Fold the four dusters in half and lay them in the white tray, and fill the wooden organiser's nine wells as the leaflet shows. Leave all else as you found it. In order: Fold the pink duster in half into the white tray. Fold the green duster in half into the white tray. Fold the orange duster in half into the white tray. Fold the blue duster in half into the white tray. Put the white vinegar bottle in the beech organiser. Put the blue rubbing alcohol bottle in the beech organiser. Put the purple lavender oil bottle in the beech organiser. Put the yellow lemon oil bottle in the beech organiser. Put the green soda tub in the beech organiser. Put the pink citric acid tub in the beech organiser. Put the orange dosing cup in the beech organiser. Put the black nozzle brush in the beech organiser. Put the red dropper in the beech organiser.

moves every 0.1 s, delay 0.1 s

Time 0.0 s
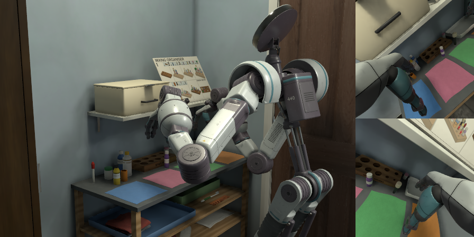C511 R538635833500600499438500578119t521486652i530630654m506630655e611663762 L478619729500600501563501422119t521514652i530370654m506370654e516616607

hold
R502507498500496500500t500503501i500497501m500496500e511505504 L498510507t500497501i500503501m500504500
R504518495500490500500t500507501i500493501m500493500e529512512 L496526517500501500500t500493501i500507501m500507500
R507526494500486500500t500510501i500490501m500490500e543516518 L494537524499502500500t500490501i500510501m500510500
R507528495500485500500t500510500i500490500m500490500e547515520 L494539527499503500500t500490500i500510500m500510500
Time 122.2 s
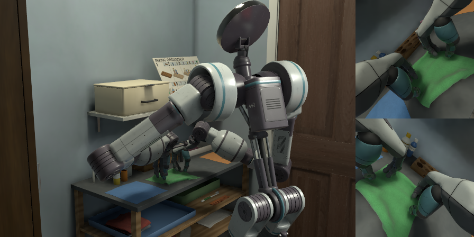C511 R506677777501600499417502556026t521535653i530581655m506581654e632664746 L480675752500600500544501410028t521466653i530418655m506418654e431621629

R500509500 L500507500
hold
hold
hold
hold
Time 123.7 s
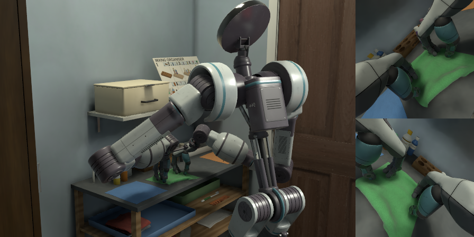C511 R506680777500600499417501556026t521535653i530581654m506581654e633665745 L480679752500600501544501410027t521466653i530418654m506418654e432623628

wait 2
Rt501502500i500499500m500498500 L499503500t501498500i500502500m500503500
Rt500504500i500496500m500495500 Lt501496500i500505500m500505500
Lm500505500
R501503500500500500500t500504500i500499500m500495500 L499502500t501495500i500501500m500505500
Rt500504500i500501500m500495500 Lt500496500m500505500
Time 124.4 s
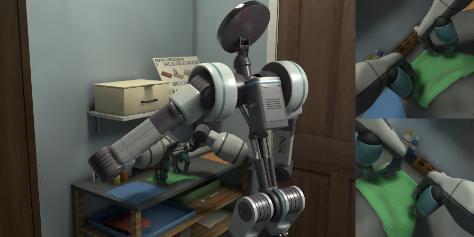C511 R506680777500600499417501556020t521538653i530580655m506577654e633665745 L480679752500600501544501410021t521463653i530420655m506423654e432623628

Rm500495500 L500503499t500496500m500505500
Rt500504500m500495500 Lt500495500m500505500
Rt500504500m500495500 L499502500t500495500m500505500
R500504500t500504500m500495500 Lt500494500m500505500
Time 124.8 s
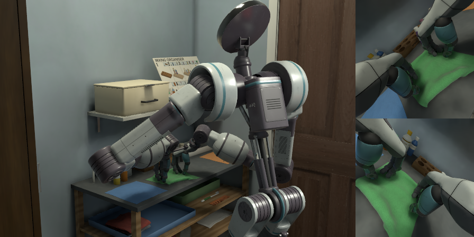C511 R506680777500600499417500556014t521541653i530582655m506571655e634665744 L481679752500600501544501410016t521460654i530418655m506430655e432623628

Rt500505500m500495500 L499503500t500493500m500505500
Rt500505500m500494500 Lt500498499m500505500
Rt500506499m500494499 Lm500505500
R499504501t500507499m500494499 Lt500493498i500503499m500500499
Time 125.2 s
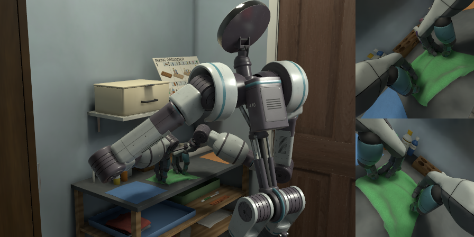C511 R506680777500600499417501556009t521544654i530581655m505565655e634665744 L481679752500600500544500410010t521458654i530419655m506436655e432623628

R499503501t500507499 L499502501t501489498i500505499m500500499
Rt500508499 Lt501486497i500506499m500500499
Rt500508499
R500504501t500508499 L499502501m500501499
